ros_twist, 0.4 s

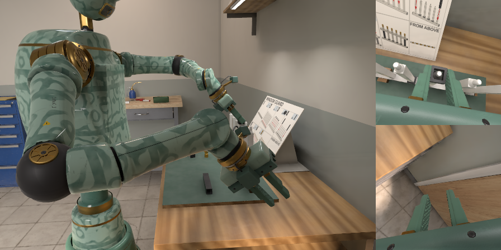R 524 -388 168, 68 1 -73, 70 -32 65, 28. L 564 94 232, 65 0 -76, 1 -100 0, 24. Base. Camera 319 -891 455, 4 97 -23, 100 -5 -3

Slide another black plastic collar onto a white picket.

right_twist: {linear: {x: 0.000, y: 0.000, z: 0.000}, angular: {x: 0.00, y: 0.00, z: 0.00}}
right_gripper: {position: 0.028}
left_twist: {linear: {x: 0.001, y: -0.001, z: -0.056}, angular: {x: 0.00, y: 0.00, z: 0.00}}
left_gripper: {position: 0.014}
cmd_vel: {linear: {x: 0.000, y: 0.000}, angular: {z: 0.000}}
